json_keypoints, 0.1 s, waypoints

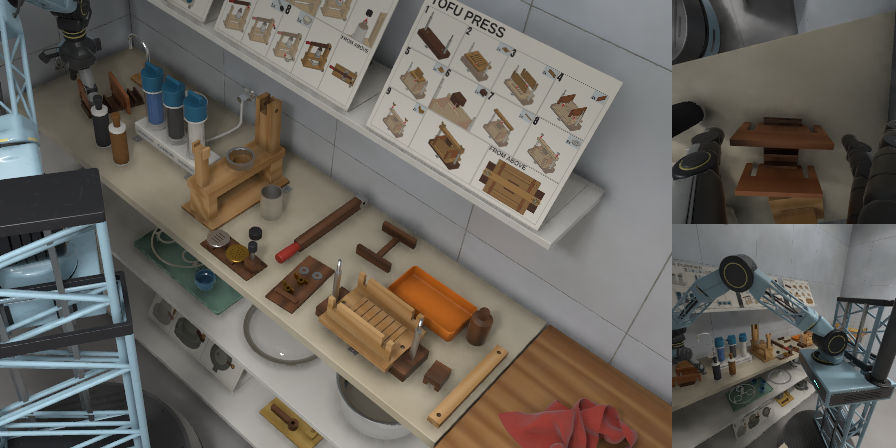R 838 -139 72, 1 0 -100, 96 26 1, 152, tips 0 -93 176, 30 125 157, 0 91 178, -30 125 157. Camera -1097 -153 1422, 66 -27 -70, -30 -95 9
{"arm": {"points": [836.8, -138.9, 191.6, 755.0, -161.9, 70.8, 921.2, -116.6, 72.5], "thumb": [0.0, -93.1, 175.5], "index": [30.3, 124.8, 156.9], "middle": [0.0, 90.5, 178.0], "ring": [-30.3, 125.2, 156.6]}}

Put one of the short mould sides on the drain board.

{"arm": {"points": [838.2, -145.1, 176.9, 756.7, -168.2, 55.9, 922.9, -122.9, 57.9], "thumb": [0.0, -93.0, 175.8], "index": [30.3, 123.9, 157.5], "middle": [0.0, 90.2, 178.3], "ring": [-30.3, 124.3, 156.4]}}
